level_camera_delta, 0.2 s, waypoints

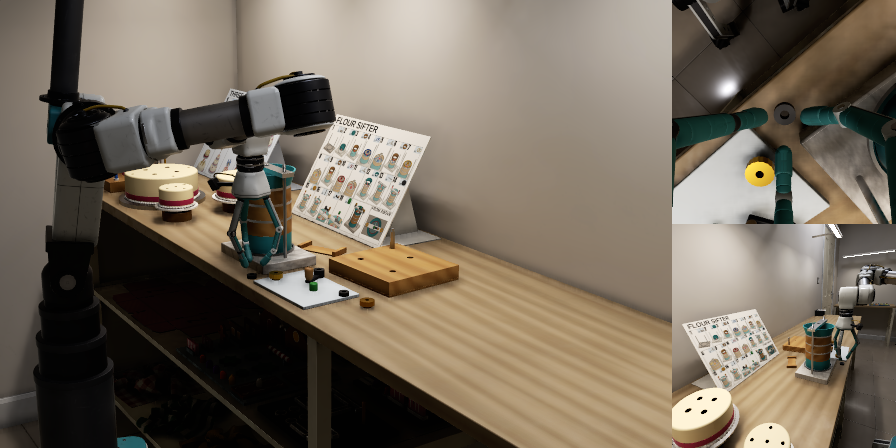R -181 633 2007, 0 100 0, 60 0 80, 32, tips 0 -23 199, 20 11 199, -19 11 199. Base. Camera 674, 0 26 96, 100 0 0

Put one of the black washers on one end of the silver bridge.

R500512500500500500501t500500500i500500500m500500500 B500500500
